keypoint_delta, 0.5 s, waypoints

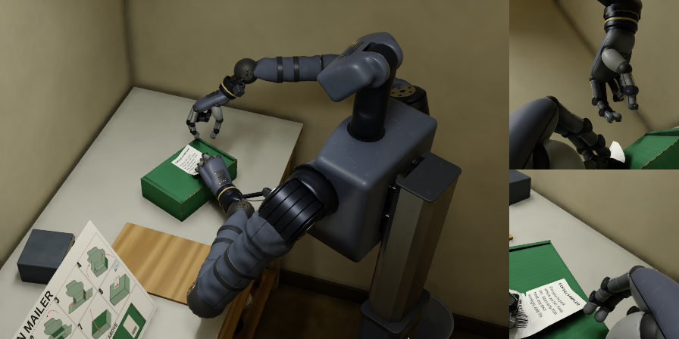R -93 1351 1605, -6 95 -31, -100 -5 2, 30, tips 15 24 124, 24 70 125, 6 70 125, -10 40 66, -21 39 60. L -83 1387 1507, -44 53 73, 27 85 -45, 0, tips 16 -44 123, 24 -51 125, 7 -52 124, -10 -43 56, -22 -42 51. Base. Camera 1486, 3 68 73, 100 -4 0

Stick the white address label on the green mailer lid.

R447512449484499501514500501t500509500i500492500m500493500r500500499l500500500 L500500500t502488495i498508497m500503499r500500500l501501501 B500500500
